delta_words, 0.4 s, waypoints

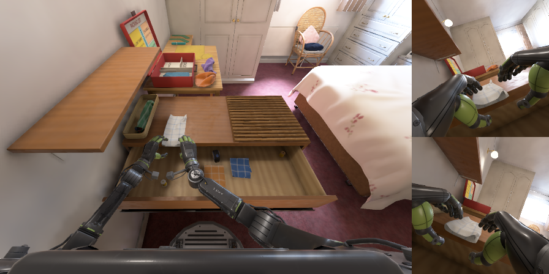R -132 595 427, -40 66 64, -1 -70 71, 63, tips 15 8 124, 21 86 125, 4 86 125, -12 87 121, -28 89 109. L -215 595 428, 39 65 65, 0 70 -71, 63, tips 15 -8 125, 21 -86 125, 4 -86 125, -13 -87 122, -27 -89 109. Base. Head 0 50. Camera 1307, 0 77 64, 100 0 0

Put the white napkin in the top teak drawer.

R left 13 down 3 away 6 tipaway 1 open 1t500500500i500500500m500500500r500499500l500499500 L left 14 down 3 away 6 tipaway 1t500500500i500500500m500500500r500500500l500501500 E499500
